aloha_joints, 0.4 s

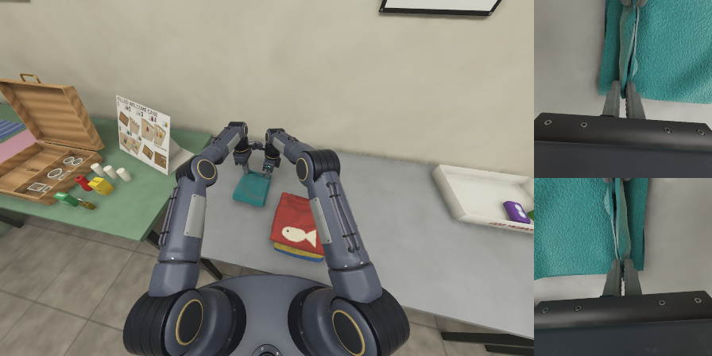R joints -19 75 -11 41 1 71 -61, 632 -2 38, -8 15 -99, 97 -23 -11, 4. L joints -3 79 17 26 -30 87 -89, 660 104 41, -14 -9 -99, -97 23 12, 8. Torso joints 501. Base. Head 0 50. Camera 52 1 710, 64 0 -77, 0 -100 0
[-0.055, 1.387, 0.305, 0.456, -0.531, 1.512, -1.546, 0.07, -0.330, 1.314, -0.192, 0.718, 0.012, 1.241, -1.057, 0.04, 0.501, 0.000, 0.000, 0.000, 0.001, 0.872]

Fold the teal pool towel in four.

[-0.056, 1.392, 0.304, 0.448, -0.534, 1.494, -1.550, 0.16, -0.330, 1.319, -0.198, 0.716, 0.004, 1.220, -1.058, 0.24, 0.501, 0.000, 0.000, 0.000, 0.002, 0.870]
